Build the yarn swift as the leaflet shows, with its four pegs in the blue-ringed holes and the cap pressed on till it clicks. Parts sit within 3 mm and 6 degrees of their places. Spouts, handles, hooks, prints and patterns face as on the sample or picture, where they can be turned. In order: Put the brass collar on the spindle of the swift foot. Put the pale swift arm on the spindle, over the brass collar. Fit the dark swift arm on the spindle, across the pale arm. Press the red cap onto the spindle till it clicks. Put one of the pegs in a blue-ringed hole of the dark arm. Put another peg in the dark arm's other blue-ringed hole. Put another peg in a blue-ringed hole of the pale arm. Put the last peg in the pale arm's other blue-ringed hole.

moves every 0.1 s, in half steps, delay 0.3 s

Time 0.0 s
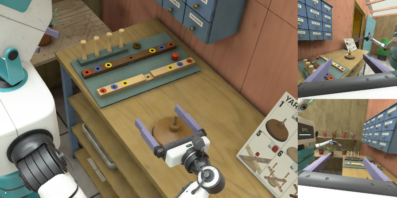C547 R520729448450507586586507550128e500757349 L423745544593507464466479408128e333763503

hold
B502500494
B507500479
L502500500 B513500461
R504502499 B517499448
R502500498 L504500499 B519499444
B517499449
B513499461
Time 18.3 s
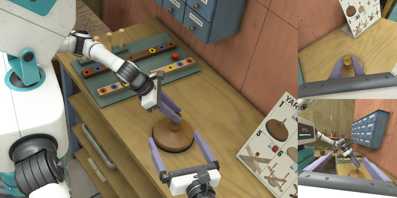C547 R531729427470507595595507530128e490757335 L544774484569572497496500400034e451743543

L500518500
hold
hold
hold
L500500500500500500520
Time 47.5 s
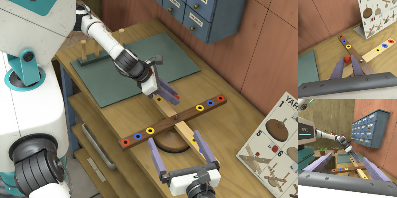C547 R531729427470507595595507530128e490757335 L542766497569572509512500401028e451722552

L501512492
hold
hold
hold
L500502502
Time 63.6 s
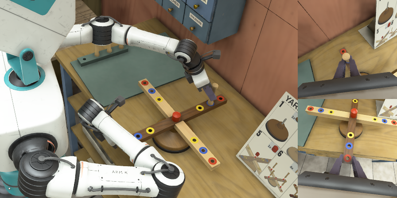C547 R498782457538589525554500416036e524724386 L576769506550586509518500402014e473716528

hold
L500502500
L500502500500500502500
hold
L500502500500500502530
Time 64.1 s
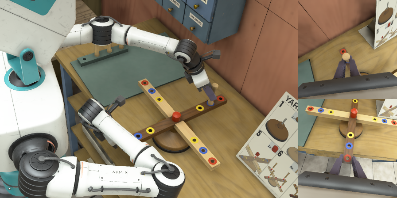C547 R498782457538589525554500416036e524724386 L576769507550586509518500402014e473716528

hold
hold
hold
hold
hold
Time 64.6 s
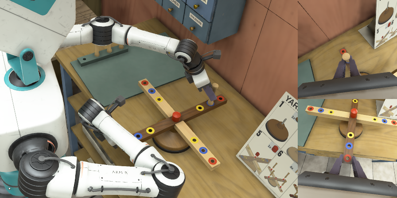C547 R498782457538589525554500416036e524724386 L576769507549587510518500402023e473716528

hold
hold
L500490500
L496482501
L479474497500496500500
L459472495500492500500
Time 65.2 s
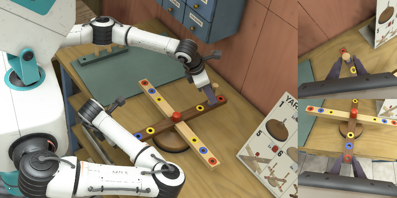C547 R498782457538589525554500416036e524724386 L576769507549587510518500402044e473716528

L433476499500490500500
L414486507500488500500
L406494524500488500500
L409498542498488502500
L412500556498488502500
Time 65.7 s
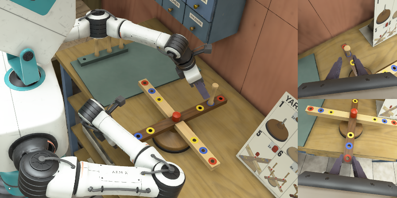C547 R498782457538589525554500416036e524724386 L565762506549586512524500403044e469714534

L415500561500488502500
L418500565500488502500
L420500567498490502500
L420502567498488502500
L420500569500486502500
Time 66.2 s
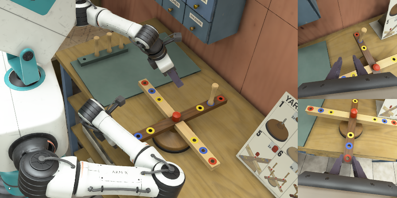C547 R498782457538589525554500416036e524724386 L541761519548586518535500406044e452715552

L420498569500486502500
L420500567500488502500
L422500567500488502500
L422500567500486502500
L422500567500486502500
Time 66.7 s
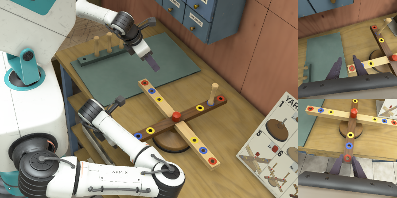C547 R498782457538589525554500416036e524724386 L519760538545586523546500411044e430715564

L422498567500486500500
L422500567500486500500
L422500567500488500500
L422498567500488502500
L420500567500488502500
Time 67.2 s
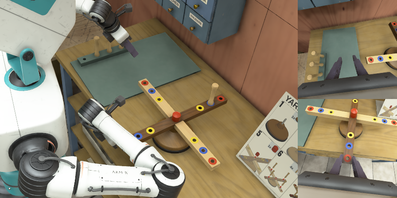C547 R498782457538589525554500416036e524724386 L497760557542586528556500417044e404712568

L422500567500490500500
L422502565500492500500
L425504562500492500500e429482465
L433508557500492502500
L449516543500490500500
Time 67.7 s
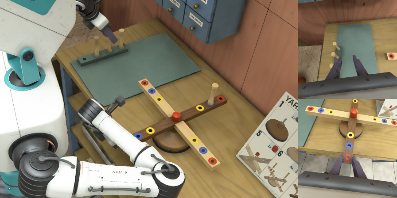C547 R498782457538589525554500416036e524724386 L476760576539586532565499424044e378705563

L467522526500490500500
L485520512
L497514504
hold
hold
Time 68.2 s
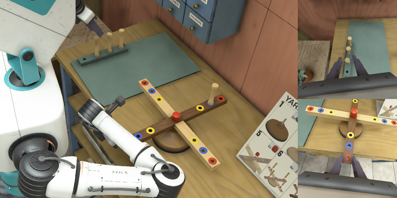C547 R498782457538589525554500416036e524724386 L462764587536586535570499429044e363701556

hold
hold
L500508500
L500518500
L500532500500500502500
L500544502
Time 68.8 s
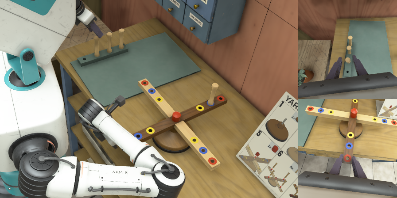C547 R498782457538589525554500416036e524724386 L462765588536586535571500429044e363701555

L500556502
L500560500
L502556500
L500548500
L500534500
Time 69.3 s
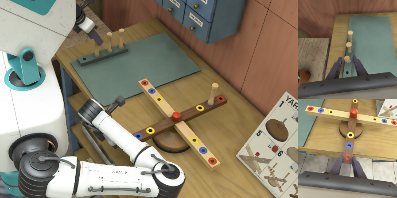C547 R498782457538589525554500416036e524724386 L462777588535587535571500429044e365701557

L500520500500500500460
L500510500500500500460
L500504500500500500460
L500502500498500500460
L500500500498500500479
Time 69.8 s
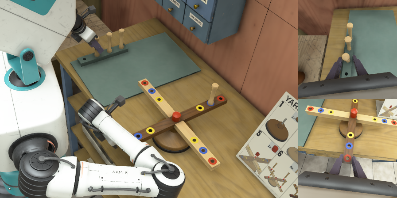C547 R498782457538589525554500416036e524724386 L462786588535587535571500429044e368702558

hold
hold
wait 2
L500492500
L500480500
L502462500500502500500
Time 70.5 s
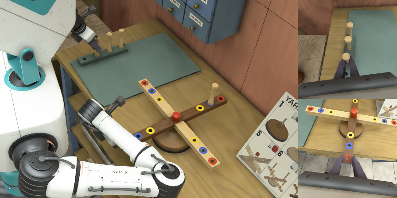C547 R498782457538589525554500416036e524724386 L462787588535587535571500429014e368702558

L501448496500506500500
L508446483500518500500e482498488
L516452468500530500500e480504488
L524460449500534500500e491498493
L529466432500536500500e498498498
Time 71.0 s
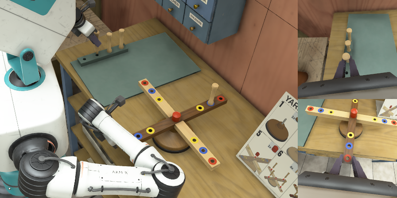C547 R498782457538589525554500416036e524724386 L462777587537587534568500427014e366701557

L536474417500536500500
L540480408500534500500
L540488408500534500500
L539490410498534500500
L535492415498534500500
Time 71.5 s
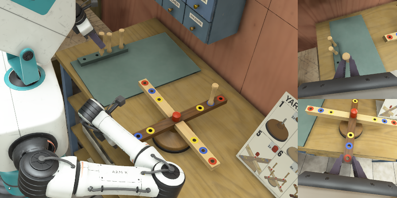C547 R498782457538589525554500416036e524724386 L470768569546587521541500409014e364701556

L536492417500536500500
L534492417500536500500
L532494419498536500500
L532494419498536500500
L532492419500536500500
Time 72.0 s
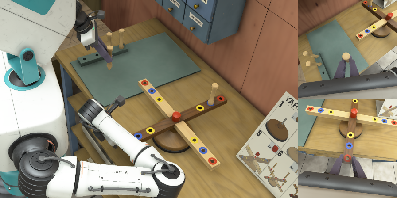C547 R498782457538589525554500416036e524724386 L480765545549587505509501400014e372703561

L532492419500536500500
L530492421498536498500
L530492421498536498500
L530492419500536500500e580514510
L530492417500536500500e585508505
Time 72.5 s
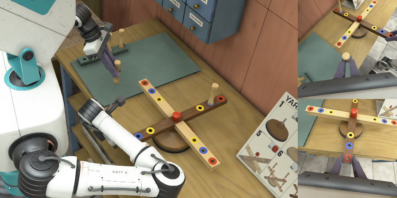C547 R498782457538589525554500416036e524724386 L488763522548587488474500403014e388708566

L532490419500536498500
L532492417500536500500
L531492415500536500500
L533492411498532500500
L535492409498528500500
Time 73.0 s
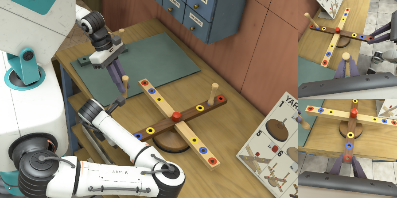C547 R498782457538589525554500416036e524724386 L495761500541587472443500418014e409712568

L536492405500530498500e599500467
L534496407500530498500
L528500420500530498500
L520506439498530500500
L511508464498524500500
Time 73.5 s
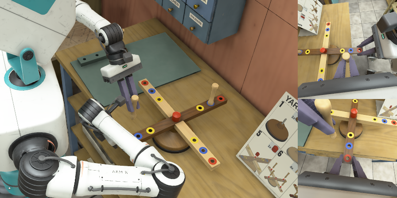C547 R498782457538589525554500416036e524724386 L504759475530587461421500439014e437714561

L506512483500516498500
L501512494500508498500
L500510498
L500506502
hold
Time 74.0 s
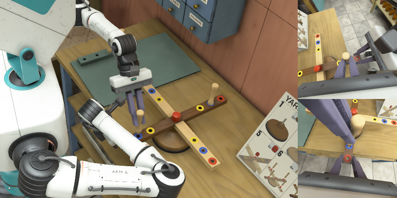C547 R498782457538589525554500416036e524724386 L508761463522587455410500457014e450716553

hold
hold
L500502500498500500500
L500504500496500499500
L502506500496500499500
L502508502
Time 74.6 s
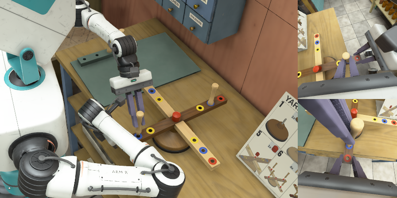C547 R498782457538589525554500416036e524724386 L508762463521587455409500458014e450717553

L500512500498500500500
L500512500
L500512500
L500512500
L500512500
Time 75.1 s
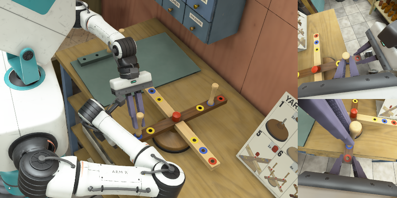C547 R498782457538589525554500416036e524724386 L508764463522585452409499458014e448719554

L498512500
L498514500
L500514500
L500512500
L500512500
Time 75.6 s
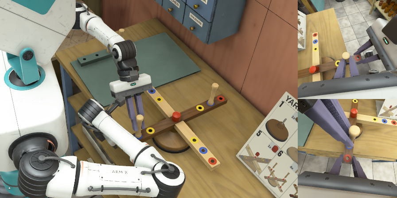C547 R498782457538589525554500416036e524724386 L508767463522585452409500458014e448721554

L500516500
L500516500
R500500500500500500500 L500500500500500500500
hold
L500500500502500502500
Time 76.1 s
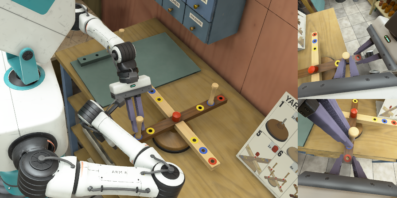C547 R498782457539589525554500416036e524724386 L508769463523584451409500458014e447722554

hold
hold
hold
R502500500500500500526 L500500500500500500530
hold
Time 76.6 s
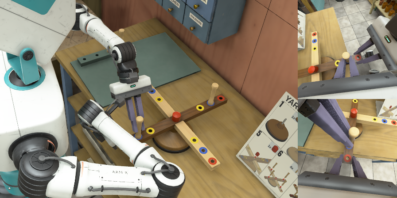C547 R498782457539589525554500416036e524724386 L508769463522585452409500458014e447722554

hold
hold
hold
hold
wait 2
R498492500 L500490500
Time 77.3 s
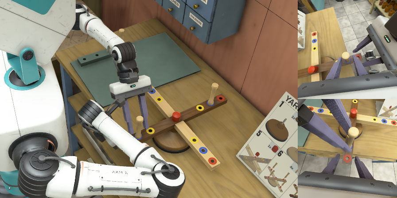C547 R498782457539589525554500416062e524724386 L508769463522585452409500458044e447722554

R498480500 L498480502500498500500
R500462500500492500500 L492474517500492500500
R502450498500484500500 L487474536500484500500
R509442493500476500500 L479478557500476500500
R517444488498470500500 L473484572500470500500
R526454481498466500500 L473486584500466500500
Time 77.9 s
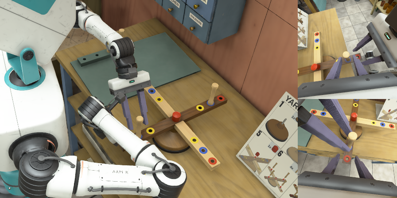C547 R498776457538589527558500418062e525721385 L507764465524585453411500454044e446720555

R533466476500464500500 L474486592500466500500
R542480468500464500500 L474486596500466500500
R546490464500464500500 L472484598500468500500
R546496466500464500500 L473484600500470500500
R547500472498464498500 L477484602500472500500
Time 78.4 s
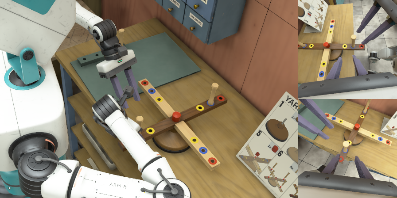C547 R505764452528589537580500439062e525712367 L501759487538585462429500430044e426716565

R549502475498464498500 L479484600500468500500
R552504479498464500500 L479484600502464500500
R556504483500464500500 L476484598502464500500
R561502486500464500500 L476484598500464500500
R565500490500464498500 L478484596500464500500
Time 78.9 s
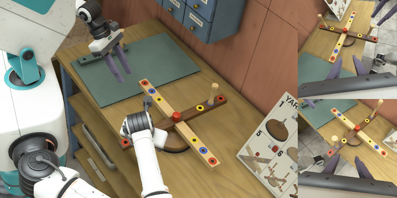C547 R518763444514589543595500469062e517712342 L494755515548584475453500412044e399710568

R570502493500464498500 L478484596500464500500
R574504496498464498500e513498521 L478484596500462500500
R581502500498464498500 L476484596500462500500
R587502503500466498500 L476484598502462500500
R593504504500470498500 L474484598502464500500e475500491
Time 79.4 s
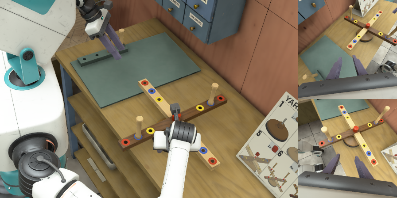C547 R536764440498589546600501502062e515713337 L488750542554584493486500401044e381705564

R593506504500468498500 L475486600500464500500
R587508505498466498500 L473488602500464500500
R569512503498468498500 L474496598502462500500
R548514500500472498500 L475506590502462500500
R528516498500478498500 L478522578500464498500
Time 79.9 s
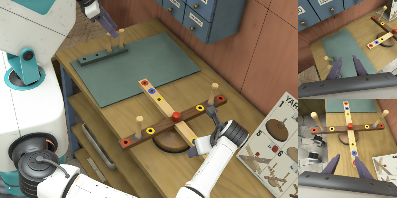C547 R560765441484589543594501534062e522713352 L482746569554584511521500402044e372703561

R514516498500484498500 L480536567500464498500
R506514499 L485550552502464500500
R502512500 L489560536502468500500
R500508500 L493558521502476500500
L497550508500486500500
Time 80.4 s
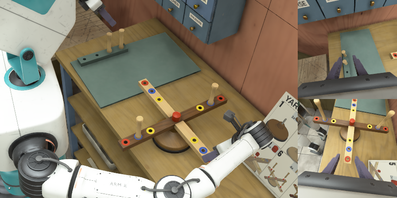C547 R569768441475589539584500554062e526713369 L476752591547583529554499416044e370702560

L498534502500494500500
L500516500
L500506500
L500502500
hold
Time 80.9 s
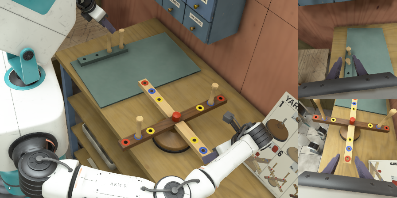C547 R569770441476589539585500553062e526714369 L475764595542583537566500425044e372703561

hold
R502506500 L500506500
R502516502 L500516500
R502528504498498500500 L500532500
R503538506 L500544500
R503540506 L498556500
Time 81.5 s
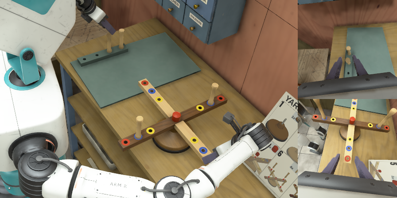C547 R569771441476589539585500553062e526714370 L475766595542583537566500425044e372703561

R502538502 L500560500
R500528500 L500558500
R500518500 L500548500
L500534500
R500502500500500500460 L500520500502500500460
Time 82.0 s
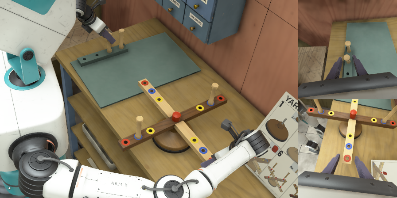C547 R570780442475589538584501554062e525718373 L475780595542583537566500425044e374704562

R500502500500500500460 L500508500502500500460
R500502500500500500460 L500504498500500500460
hold
R500500500500500500460 L500500500500498500471
R500500500500500500462
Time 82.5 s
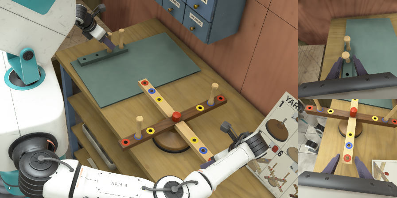C547 R570782442475589538584501554062e525719373 L475786595542583537566500425040e376705562

hold
hold
hold
L500490500
L500478500
L500458500500502500500
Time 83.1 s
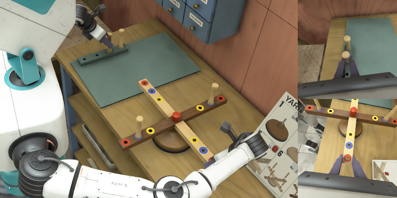C547 R570782442475589538584500554036e525719373 L475786595542583538567500426014e376705563

L503442494500506500500
L518434467500512500500
L533438441500518500500
L545452424500518500500
L549466415498516500500
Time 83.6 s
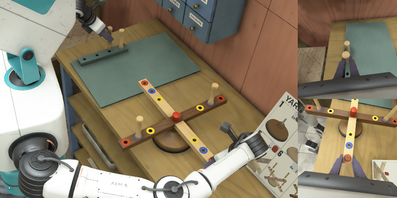C547 R570782442475589538584500554036e525719373 L475776594543583536564500424014e374703562

L551476411500514500500
L551480409500514500500
L551482409500516500500
Re500502500 L553484408498518500500e563516516
L553486408498518500500
